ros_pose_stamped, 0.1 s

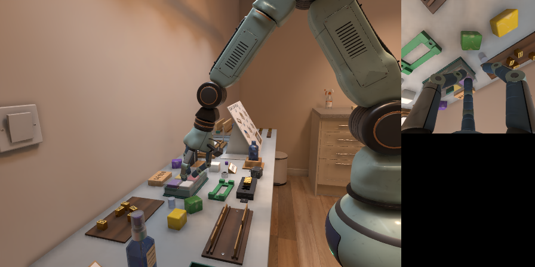R 463 29 105, 31 3 -95, 85 45 29, 26, tips 0 -12 146, 34 20 146, -10 6 147. Base. Camera 179 640 369, 37 -91 -20, -93 -36 -4
pose: {position: {x: 0.4632, y: 0.0292, z: 0.1047}, orientation: {x: 0.517, y: 0.842, z: 0.092, w: 0.125}}
gripper: {position: 0.0260}
thumb: {thumb_x: 0.0000, thumb_y: -0.0120, thumb_z: 0.1465}
index: {index_x: 0.0341, index_y: 0.0197, index_z: 0.1463}
middle: {middle_x: -0.0100, middle_y: 0.0061, middle_z: 0.1467}
base: {forward: 0.0000, left: 0.0000, turn_left: 0.000}

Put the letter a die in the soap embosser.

pose: {position: {x: 0.4985, y: 0.0580, z: 0.1036}, orientation: {x: 0.361, y: 0.921, z: 0.074, w: 0.130}}
gripper: {position: 0.0258}
thumb: {thumb_x: 0.0000, thumb_y: -0.0118, thumb_z: 0.1464}
index: {index_x: 0.0338, index_y: 0.0194, index_z: 0.1463}
middle: {middle_x: -0.0104, middle_y: 0.0055, middle_z: 0.1464}
base: {forward: 0.0000, left: 0.0002, turn_left: 0.000}
